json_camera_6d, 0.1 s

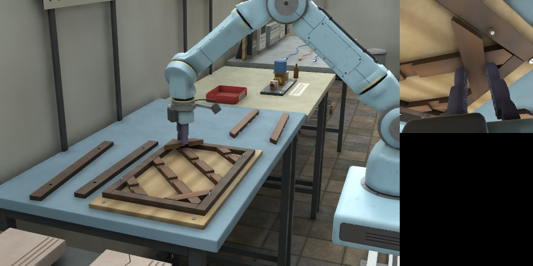R -44 17 1428, 1 94 33, -40 -30 87, 23. Base. Camera 530, -1 -95 -32
{"arm": {"position": [-0.044, 0.017, 1.428], "rotation": [-0.915, 0.142, -0.378, -0.404, -0.296, 0.866], "gripper": 0.023}, "base": [0.000, 0.000, 0.000]}

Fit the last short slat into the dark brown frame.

{"arm": {"position": [-0.043, 0.023, 1.429], "rotation": [-0.918, 0.140, -0.372, -0.397, -0.297, 0.868], "gripper": 0.000}, "base": [0.000, 0.000, 0.000]}
